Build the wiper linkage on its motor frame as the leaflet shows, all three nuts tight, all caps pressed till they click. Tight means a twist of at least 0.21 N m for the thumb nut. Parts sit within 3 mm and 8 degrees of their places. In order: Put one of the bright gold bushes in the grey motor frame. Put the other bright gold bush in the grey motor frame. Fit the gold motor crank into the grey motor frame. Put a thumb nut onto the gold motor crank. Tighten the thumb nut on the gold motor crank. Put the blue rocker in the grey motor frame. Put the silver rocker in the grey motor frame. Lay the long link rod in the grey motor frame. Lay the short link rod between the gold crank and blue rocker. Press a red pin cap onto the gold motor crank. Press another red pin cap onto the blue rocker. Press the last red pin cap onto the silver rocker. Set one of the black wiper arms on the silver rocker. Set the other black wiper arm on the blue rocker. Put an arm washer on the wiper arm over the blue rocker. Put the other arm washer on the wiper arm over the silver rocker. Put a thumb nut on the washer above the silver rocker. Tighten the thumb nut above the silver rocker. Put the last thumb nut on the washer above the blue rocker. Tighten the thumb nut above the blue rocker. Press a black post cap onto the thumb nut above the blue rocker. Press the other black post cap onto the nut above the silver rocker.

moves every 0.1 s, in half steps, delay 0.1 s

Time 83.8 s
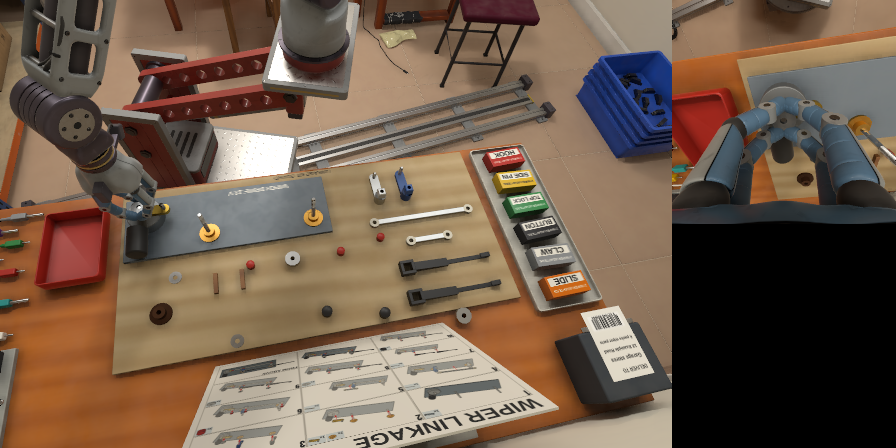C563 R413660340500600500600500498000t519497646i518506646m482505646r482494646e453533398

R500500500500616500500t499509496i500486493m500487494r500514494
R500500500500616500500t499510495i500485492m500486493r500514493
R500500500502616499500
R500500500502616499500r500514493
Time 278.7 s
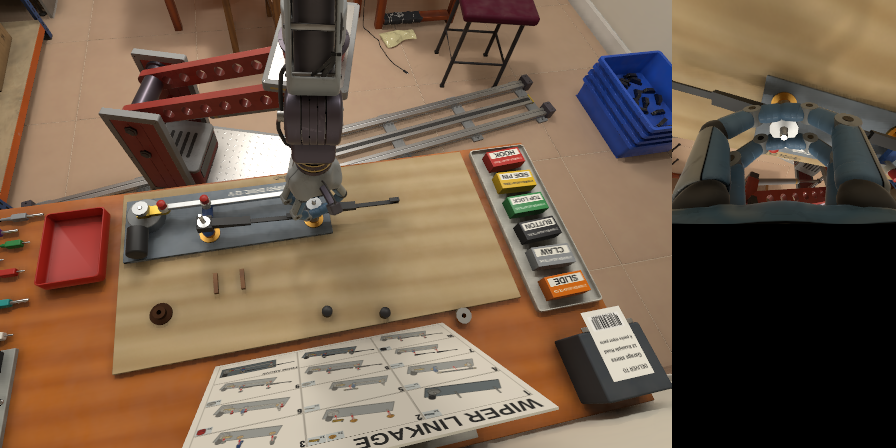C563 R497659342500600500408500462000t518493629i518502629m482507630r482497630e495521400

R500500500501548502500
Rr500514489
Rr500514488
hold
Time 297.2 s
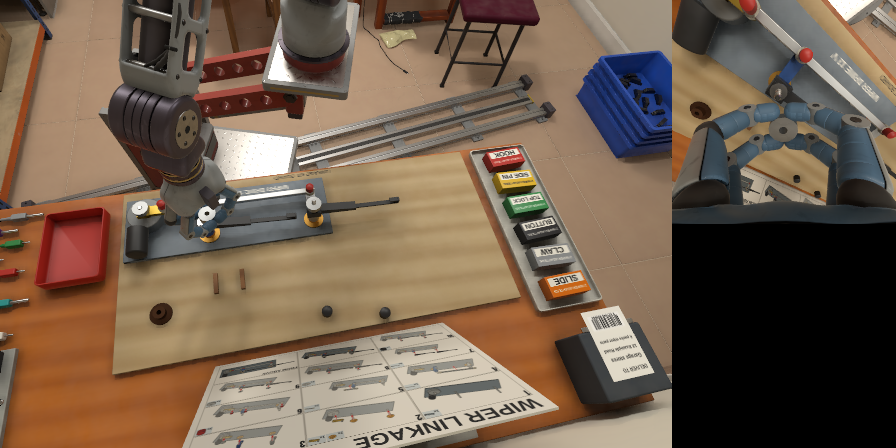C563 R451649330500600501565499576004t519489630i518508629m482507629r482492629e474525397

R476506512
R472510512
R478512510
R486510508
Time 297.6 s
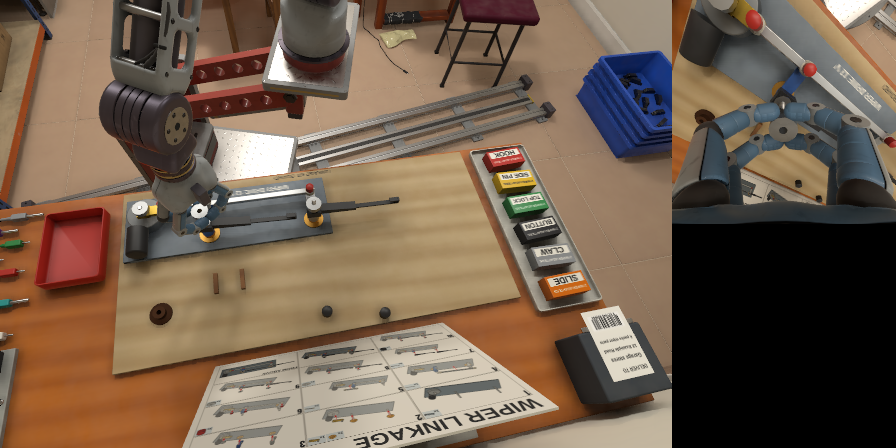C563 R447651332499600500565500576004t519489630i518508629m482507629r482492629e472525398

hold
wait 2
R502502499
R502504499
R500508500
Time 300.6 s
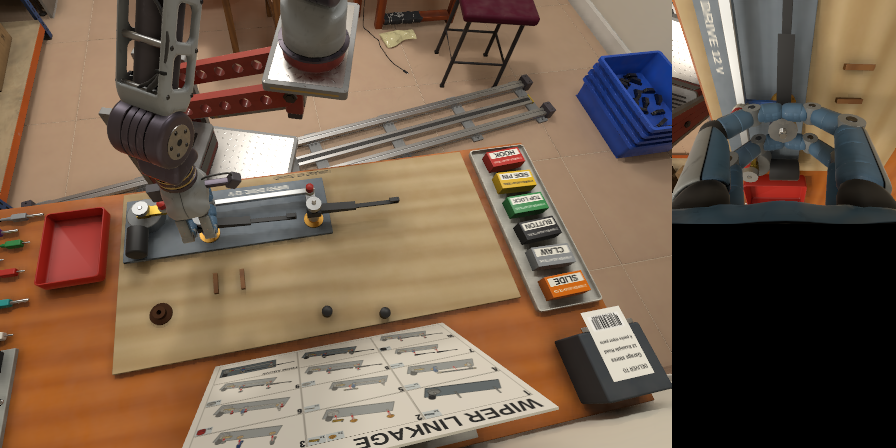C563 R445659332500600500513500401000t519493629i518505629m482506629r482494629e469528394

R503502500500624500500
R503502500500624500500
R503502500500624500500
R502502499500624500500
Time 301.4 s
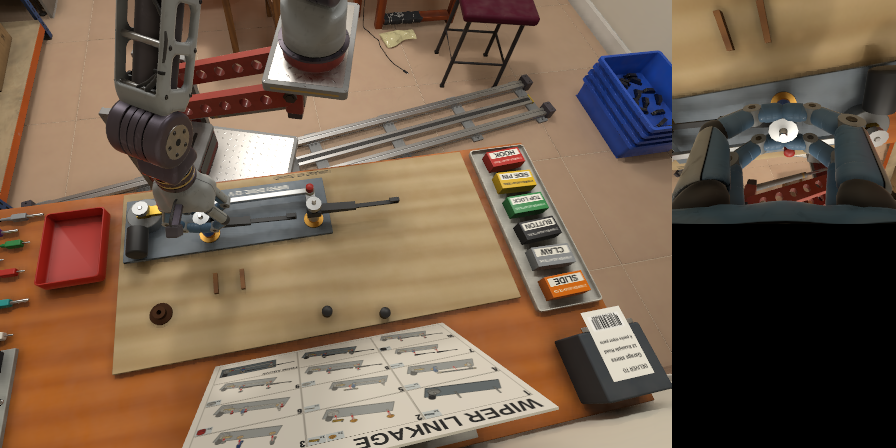C563 R445659332500600500400500506000t519493629i518505629m482506629r482494629e469528394

R503500498498624501500
R502502499498624501500
R502502499500624500500
R502502499500624500500
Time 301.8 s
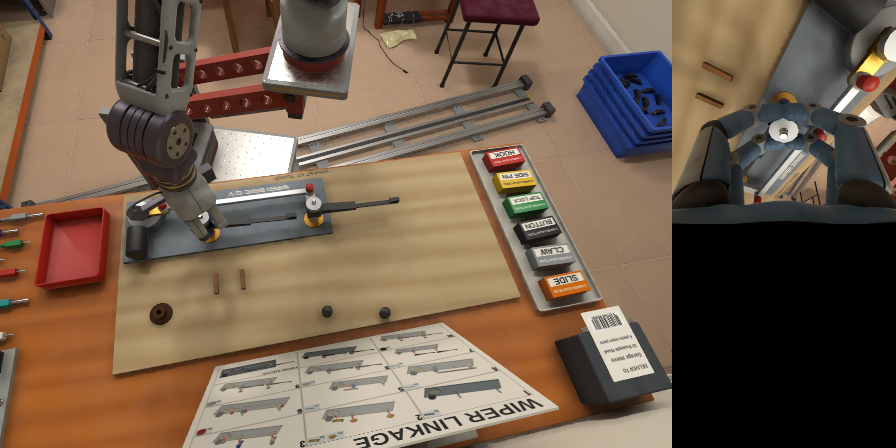C563 R445659332500600500442500581000t519493629i518505629m482506629r482495629e469528394

R502502499500616500500
R500500497500574500500
hold
R500502497501504502500
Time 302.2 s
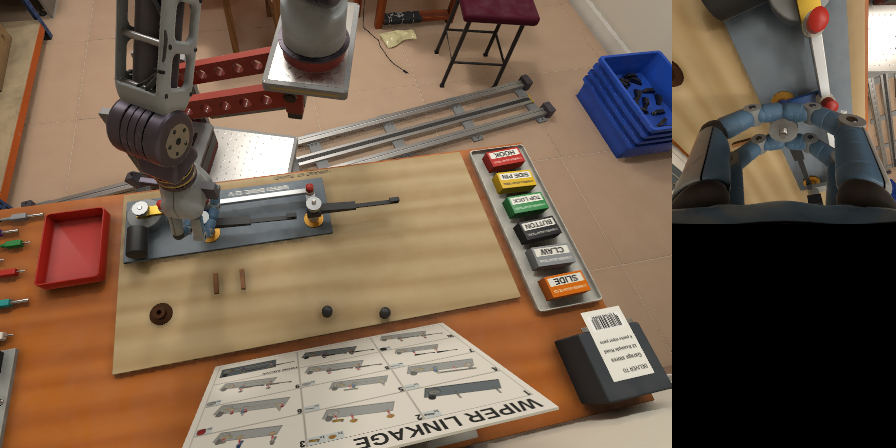C563 R446659332500600500513500599000t519493629i518505629m482506629r482494629e469528394

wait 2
Ri500493497m500491496r500508496
Rt500500499i500497499m500496498r500503498
Rt500493501i500506500m500505500r500494500
Rt500489502i500512501m500511501r500488501
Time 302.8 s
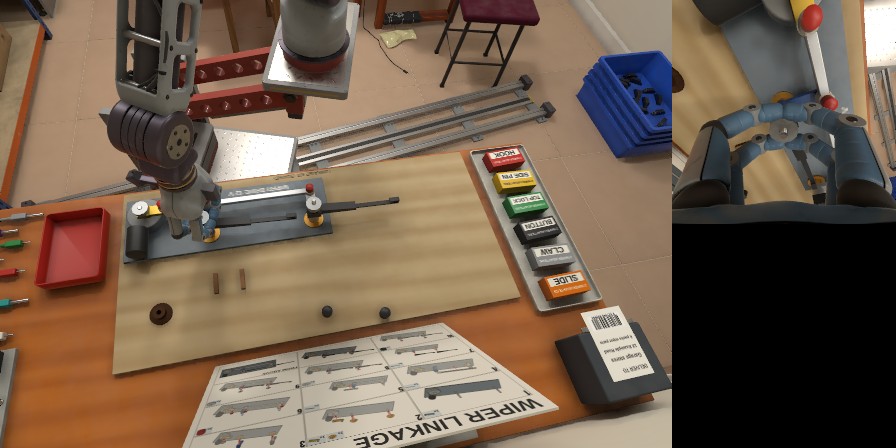C563 R446659332500600500516500599000t519493629i518505629m482506629r482495629e469528394

Rt500489502i500513502m500512502r500487502
Ri500512502m500512502r500488502
Rt500498500m500505501r500495501
Ri500501500m500501500r500499500
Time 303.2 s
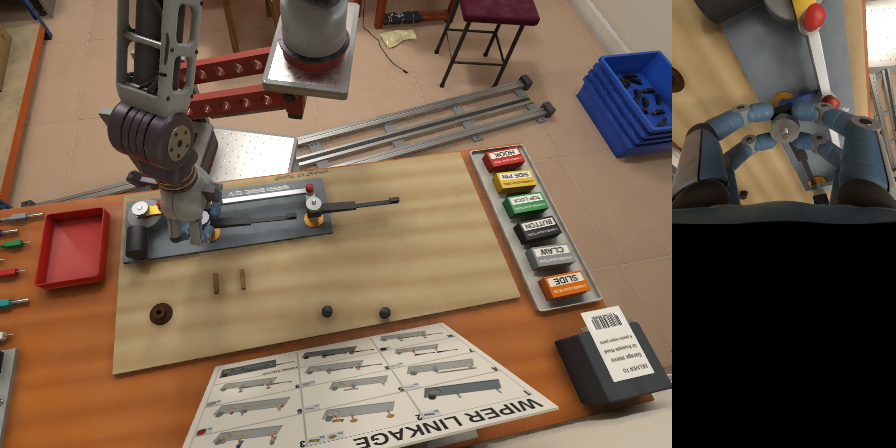C563 R446659332500600500515500599020t519482631i518517630m482517630r482483630e469529394

R500498500500492500500
R500494500500454500500
R500492500500412500500r500501500
R500494500500388500500
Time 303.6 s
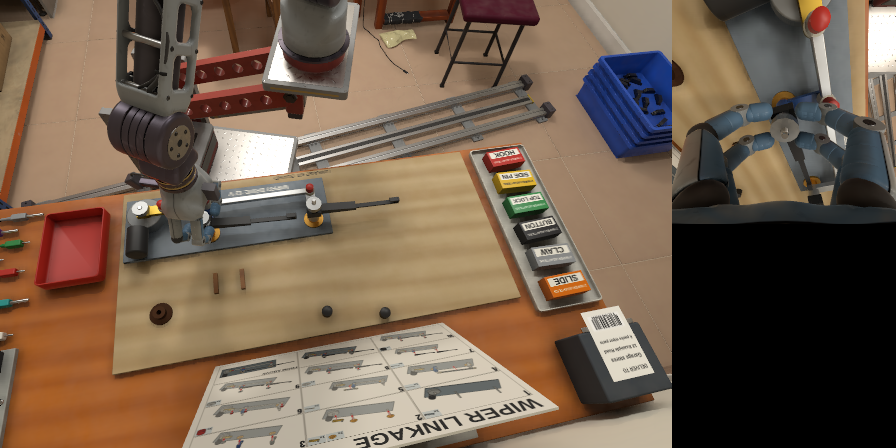C563 R446658332500600500503500600021t519482630i518519630m482519631r482481631e470528394

R500498500500384500500
R500500500500384500500
R501500502500384500500
R501500502500382500500
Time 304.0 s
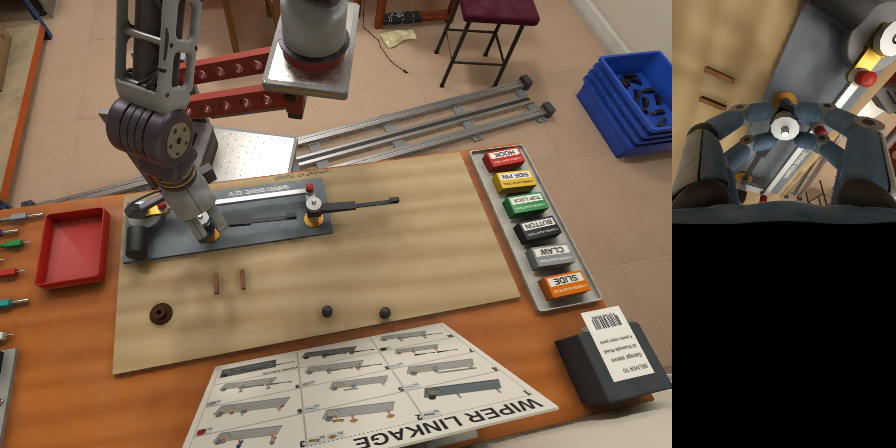C563 R446658332500600500429500571021t519482630i518519630m482519631r482482631e470528395

R500500500500382500500
R499500498500384500500
R500500500500384500500
R500500500500382500500
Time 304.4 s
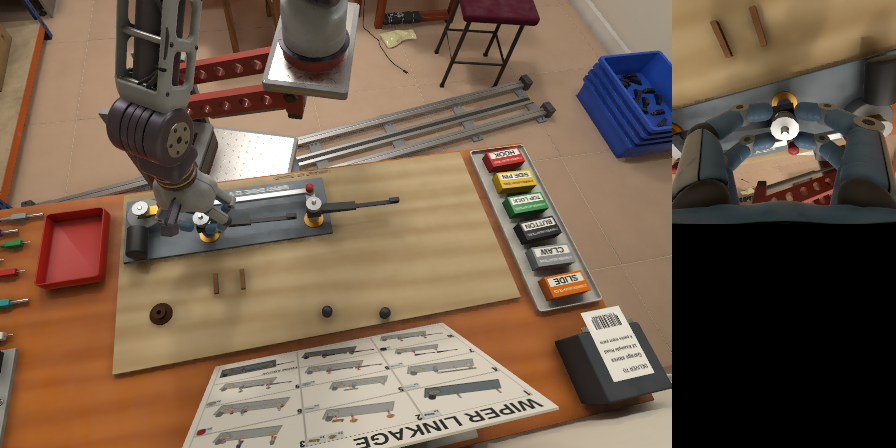C563 R446658332500600500400500495021t519482630i518519630m482519631r482482631e470528395

R500500500500382500500
R500500500500384500500
R500500500500384500500
R500500500500384500500
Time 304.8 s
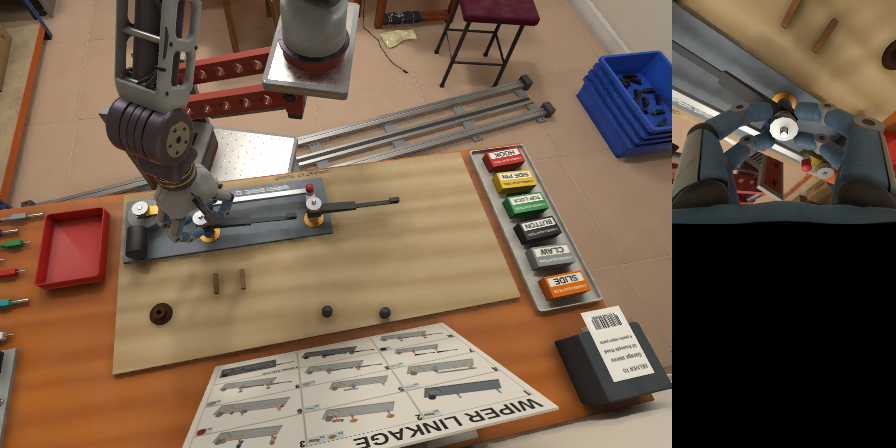C563 R446658332500600499437499422021t519482630i518519630m482519631r482482631e470528395

R498500501501384502500
R498500501501382502500
R500500500500382500500
R502500499502384499500
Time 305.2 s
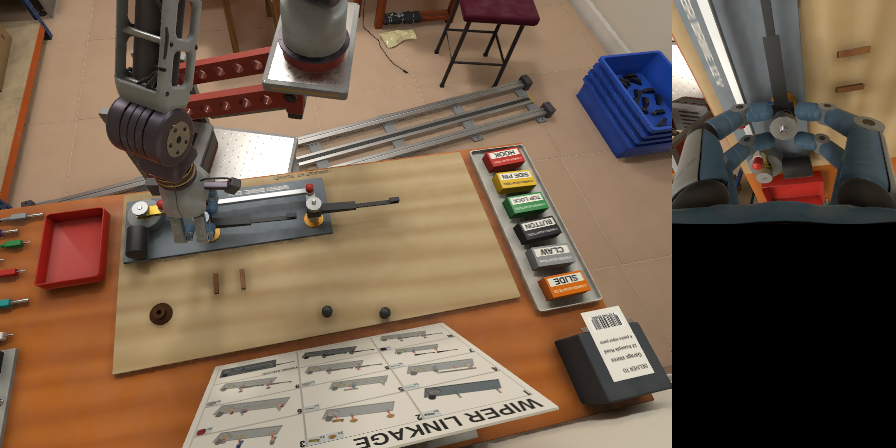C563 R446658332500600500516500401021t519482630i518519630m482519631r482482631e470528395

R500500500500384500500
R500500500500382500500
R500500500500382500500
R500500500500384500500
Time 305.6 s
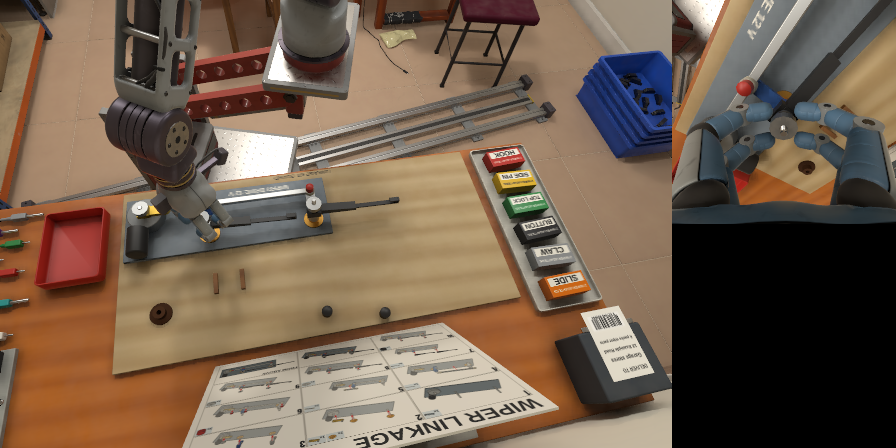C563 R446658332500600500584500446021t519482630i518519630m482519631r482482631e470528395

R500500500500384500500
R500500500500384500500
R500500500500382500500
R500500500500382500500
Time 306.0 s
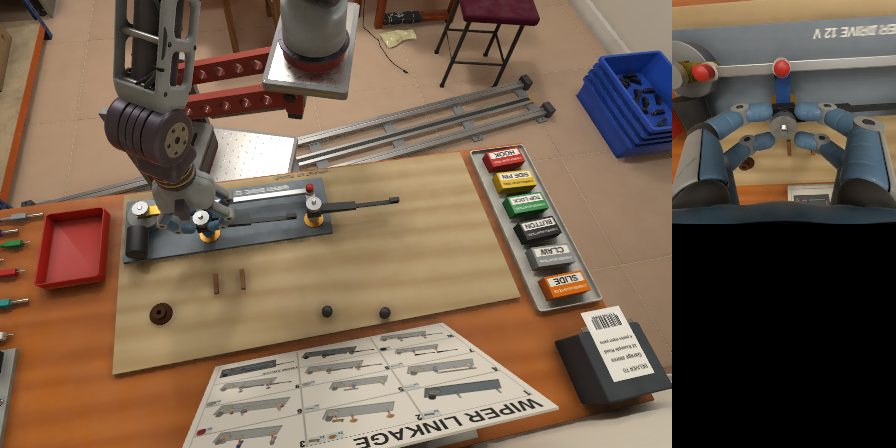C563 R446658332500600500597500526021t519482630i518519630m482519631r482482631e470528395

R500500500500392500500
R500500500500430500500
R500500500
hold
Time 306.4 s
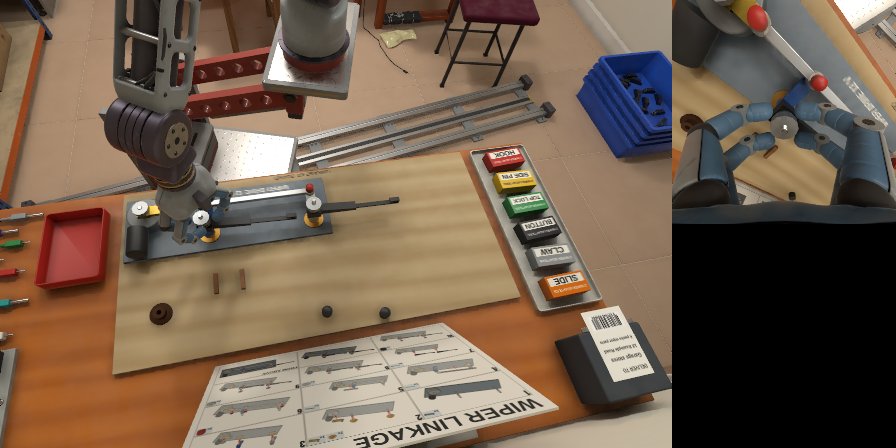C563 R446658332500600500556500583021t519482630i518519630m482519631r482482631e469528395

R500500500498500501500
hold
R500500500500500500500
hold
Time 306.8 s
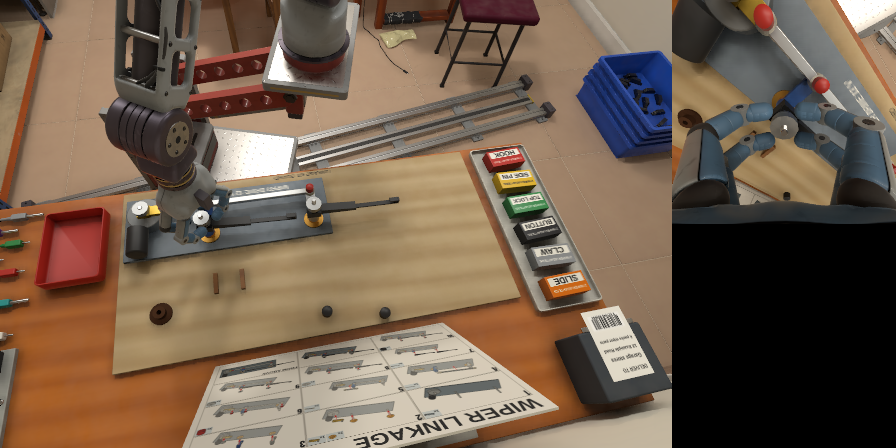C563 R446658332500600499554501584021t519482630i518519630m482519631r482482631e470528395

hold
Rt500501500i500499500m500498500r500502500
Rt500505500i500495500m500495500r500505500
hold
Ri500495500m500495500r500505500
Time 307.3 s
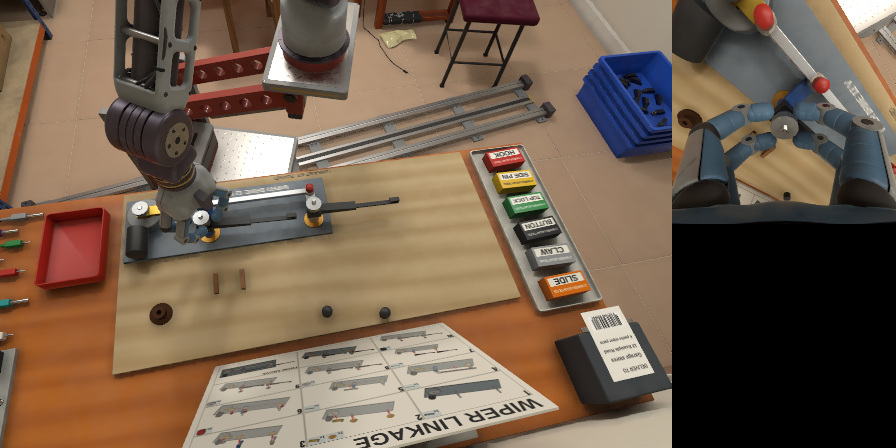C563 R446658332500600500554500584016t519484630i518516630m482516631r482484631e470528395

Rt500503500i500495500m500495500r500505500
Rt500503500i500495500m500495500r500505500
Rt500503500i500495500m500495500r500505500
Rt500504500i500501500m500499500r500502500
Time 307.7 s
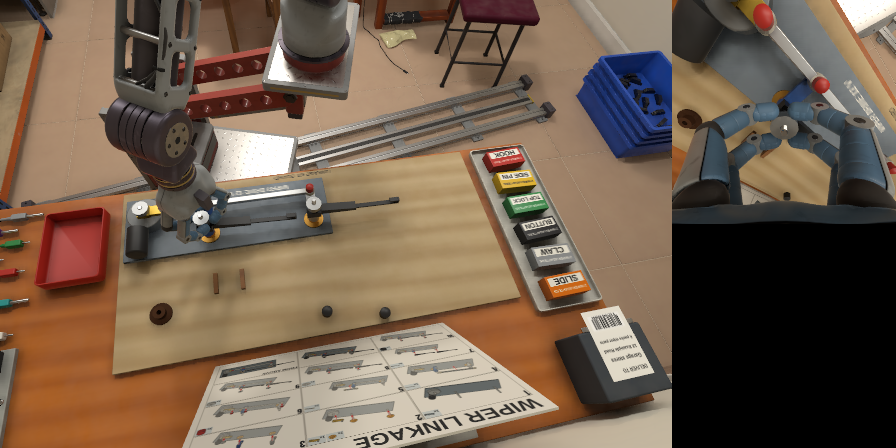C563 R446658332500600500554500584007t519489631i518511631m482510631r482490631e470528395

Rt500500499i500498499m500498499r500502499
Rt500501498i500494497m500495497r500505497
Rt500503497i500490495m500491495r500509495
Rt500505497i500490494m500490494r500509494
R500500500500508500500t500504498i500493496m500494496r500507496
R500498500500546500500t499504498i500492496m500495497r500507496
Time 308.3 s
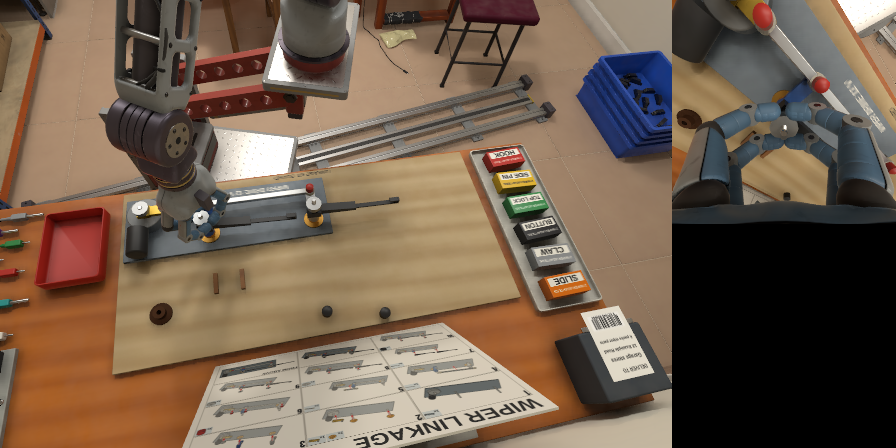C563 R446658332500600500555500584004t519490630i518509630m482506629r482493630e470528395

R500498500500588500500m500496499
R500498500500612500500t500504498i500493496m500494497r500507496
R500498500500616500500t500505498i500492496m500492497r500508496
R500498500500616500500m500492496
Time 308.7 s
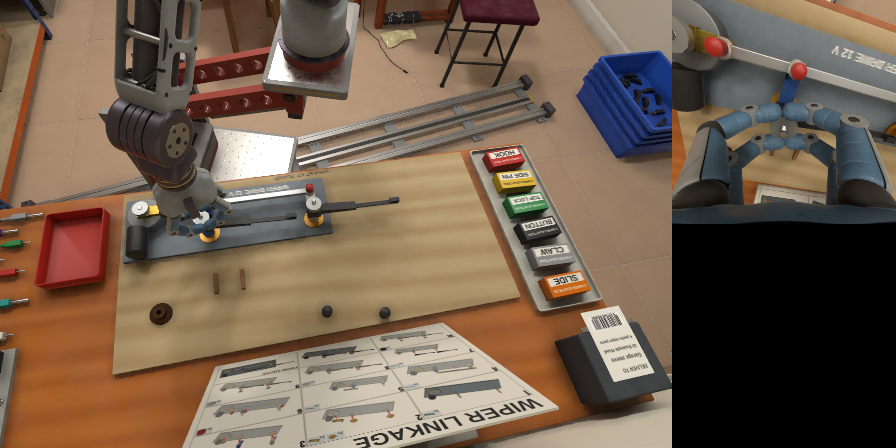C563 R446658332500600500593500536000t518491629i518507629m482506629r482494629e470528395

R500498500500618500500t500505498r500509496
R500498500500618500500i500492496m500492496r500509495
R500498500500618500500
R500500500500616500500
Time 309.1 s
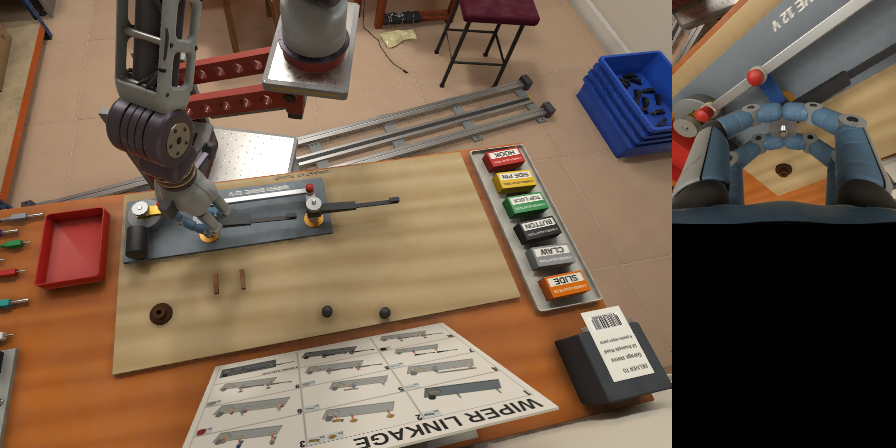C563 R446658332500600500589500455000t519492629i518506630m482506629r482494630e470528395

R500500500500616500500
R500500500500618500500
R500500500500618500500
R501500502499616498500
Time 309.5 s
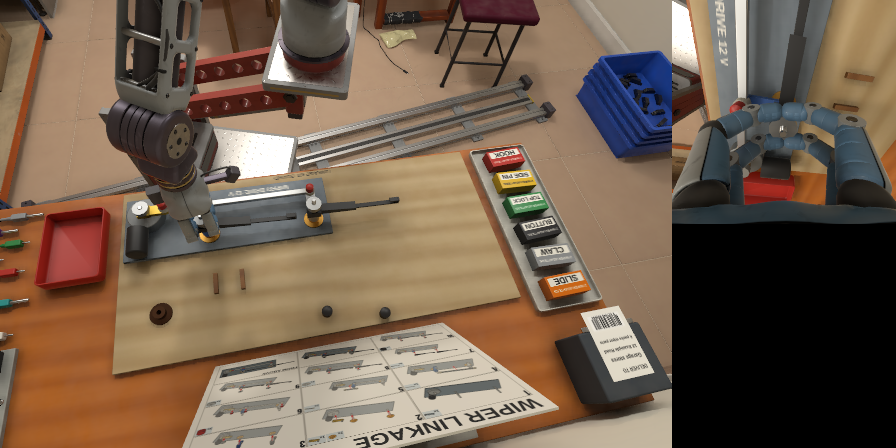C563 R445658332499600500526500403000t519492630i518505630m482506629r482494630e470528394

R501500502499616498500
R501500502500618500500
R500500500500618500500
R502500499500618500500
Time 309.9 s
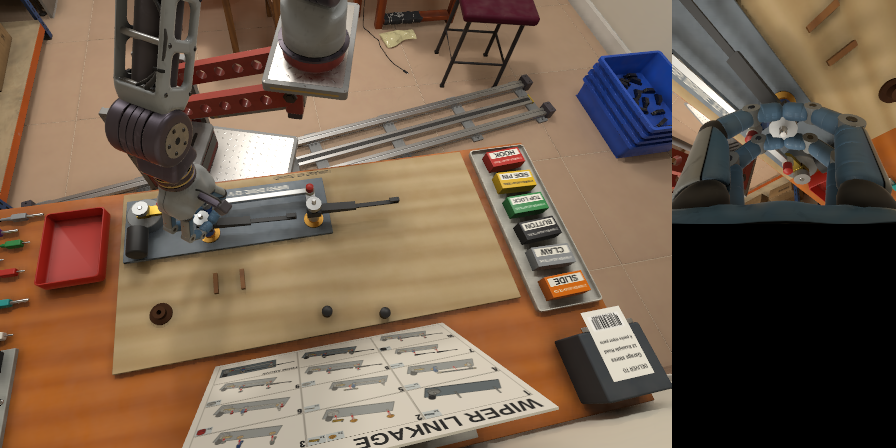C563 R445658332500600500446500416000t519492629i518506630m482506629r482494630e469528395

R503500500500618500500
R503500500500616500500
R502500499500616500500
R502500499500618500500
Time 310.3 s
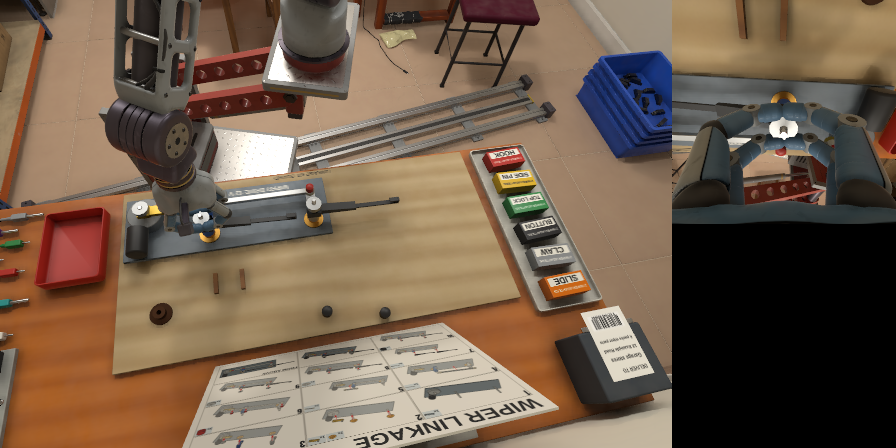C563 R445658332500600500401500484000t519493629i518506630m482506629r482494630e469528395

R502500499500618500500
R502500499500616500500
R502500499500616500500
R502500499500618500500
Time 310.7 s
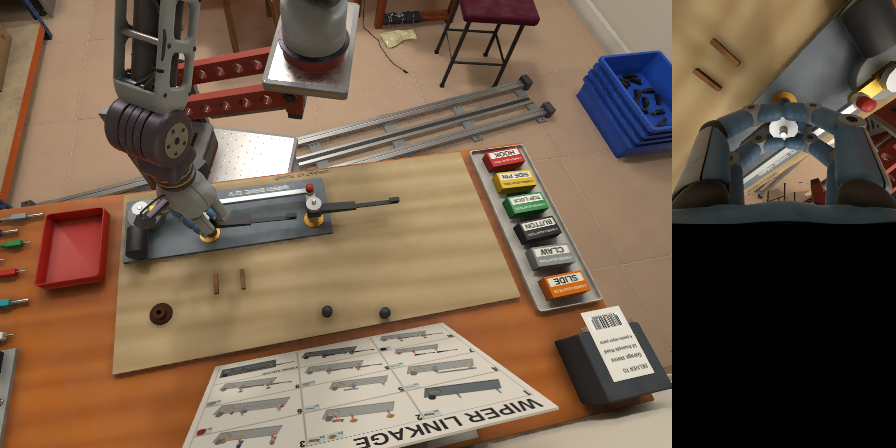C563 R445658332500600500422500562000t519493629i518506630m482506629r482494630e469528395

R502500499501618502500
R502500499501618502500
R500500497500610500500
R500500497500570500500
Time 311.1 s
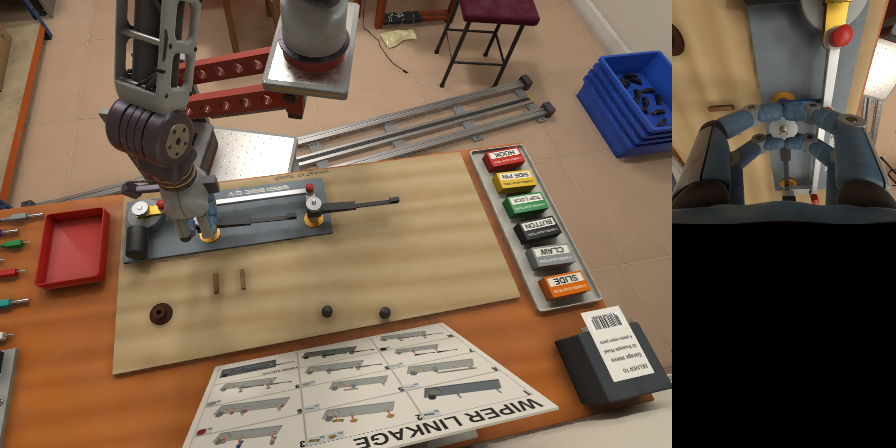C563 R446658332500600500494500600000t519493629i518506630m482506629r482494630e469528394

R500500497500528500500
hold
hold
Rt500505497r500509495
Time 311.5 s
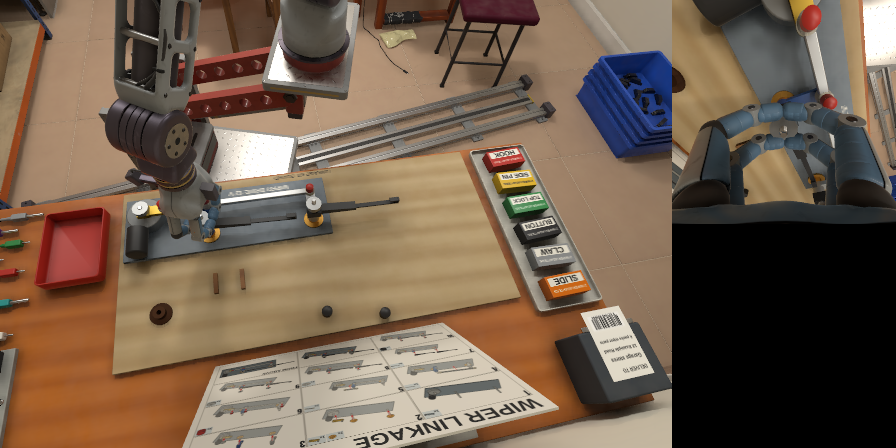C563 R446658332500600500516500599000t519493629i518506630m482506629r482494630e469528394

Rt500501499i500497497m500496498r500504497
Rt500494501i500506500m500505500r500495500
Rt500490501i500511500m500511501r500488500
Rt500489502i500512501m500512501r500487501
Rt500492501i500511501m500511502r500489501
